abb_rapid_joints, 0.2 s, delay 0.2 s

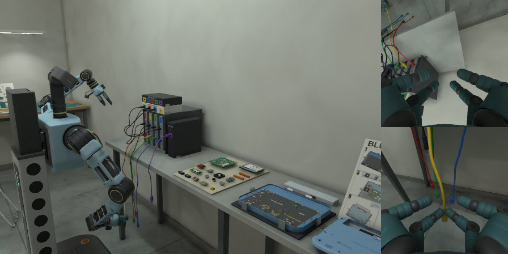R joints 31 28 -127 87 -59 -79 -139, 307 -79 435, 88 32 -35, 34 -94 -1, 36, tips 19 -26 111, 19 26 111, -19 9 129, -19 -8 128. L joints 153 80 -111 110 108 -93 -76, 434 337 1015, 50 -18 -85, 34 94 0, 37, tips 19 27 111, 19 -26 111, -19 -18 131, -19 19 131. Torso joints 473. Base. Camera -317 -1495 1324, 60 77 -24, 79 -62 -1
T_ROB_R: MoveAbsJ [31.5,27.7,-127.0,86.9,-58.7,-78.8,-138.7], vmax, fine, tool0;
T_ROB_R: g_MoveTo 36.4;
T_ROB_R: Set_thumb [18.6,-26.2,110.6];
T_ROB_R: Set_index [18.6,26.4,110.7];
T_ROB_R: Set_middle [-18.6,8.6,128.8];
T_ROB_R: Set_ring [-18.6,-8.3,128.0];
T_ROB_L: MoveAbsJ [153.2,80.1,-111.2,110.4,108.2,-93.3,-76.3], vmax, fine, tool0;
T_ROB_L: g_MoveTo 36.7;
T_ROB_L: Set_thumb [18.6,26.6,111.1];
T_ROB_L: Set_index [18.6,-26.3,110.9];
T_ROB_L: Set_middle [-18.6,-18.5,131.0];
T_ROB_L: Set_ring [-18.6,18.6,130.9];
Set_torso [472.7];
Set_base [0.0,0.0,0.0];

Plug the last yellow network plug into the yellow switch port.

T_ROB_R: MoveAbsJ [31.4,27.6,-126.9,86.8,-58.7,-78.9,-138.7], vmax, fine, tool0;
T_ROB_R: g_MoveTo 36.5;
T_ROB_R: Set_thumb [18.5,-26.3,110.6];
T_ROB_R: Set_index [18.6,26.6,110.8];
T_ROB_R: Set_middle [-18.6,-10.0,118.1];
T_ROB_R: Set_ring [-18.6,10.2,117.5];
T_ROB_L: g_MoveTo 37.1;
T_ROB_L: Set_thumb [18.6,26.7,111.2];
T_ROB_L: Set_index [18.6,-26.8,111.4];
T_ROB_L: Set_middle [-18.6,-18.9,130.5];
T_ROB_L: Set_ring [-18.6,19.0,130.4];
Set_base [0.2,0.0,0.0];
